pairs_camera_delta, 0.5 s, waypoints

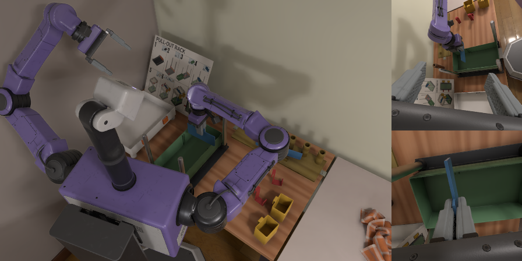R 22 0 1294, 5 64 77, -58 65 -50, 8. L -259 -236 1034, 73 53 44, -62 78 10, 94. Base. Camera 1186, -5 -63 -77

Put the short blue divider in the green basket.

R: position x=-30 y=+1 z=+28 rotation rx=+0.4 ry=+1.3 rz=+2.2 grip=-7 | L: position x=+0 y=+0 z=+0 | base forward=+0 left=+0 turn_left=+0.0
